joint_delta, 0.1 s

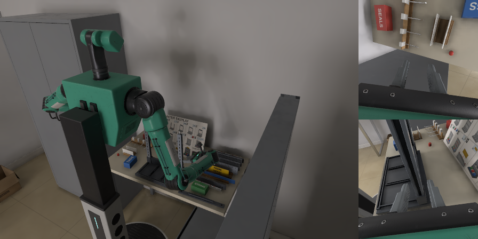R joints -6 20 4 83 84 -89 80, 416 -245 147, 3 90 -44, 100 -5 -2, 36. L joints 10 64 -44 121 34 -65 -39, 446 350 237, 35 -1 -94, -94 2 -35, 36. Torso joints 923. Base. Camera -706 -856 1149, 76 44 -48, 49 -87 -4

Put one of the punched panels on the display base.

R562500485432498494487492 L501499500499500500499500 B500500500
